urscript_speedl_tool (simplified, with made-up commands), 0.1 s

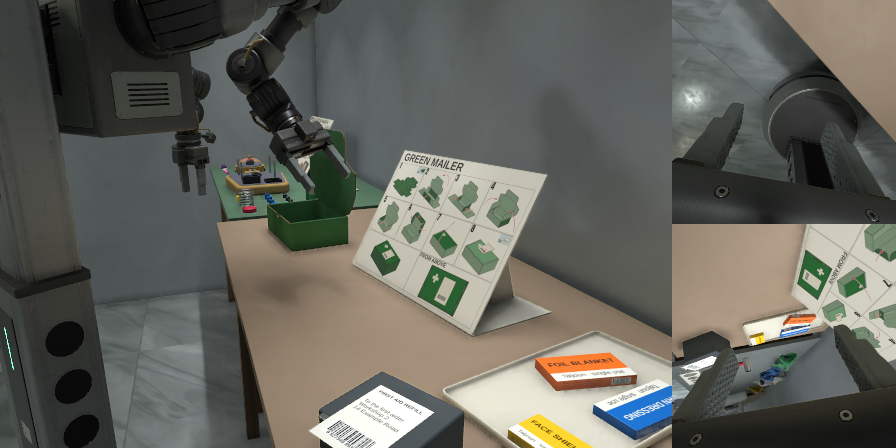R -21 174 984, 55 70 -46, 73 -14 67, 85. L -397 267 1383, 1 100 1, 74 0 -68, 70. Base. Camera 1200, -1 26 97, 100 2 0

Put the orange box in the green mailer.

right: speedl(in_tool([-0.126, 0.034, 0.210, 0.39, 0.25, 1.04]), a=5)
right: rq_move(65)
left: speedl(in_tool([0.000, 0.000, 0.000, 0.00, 0.00, 0.00]), a=5)
left: rq_move(94)
set_base([0.002, 0.000, 0.01])
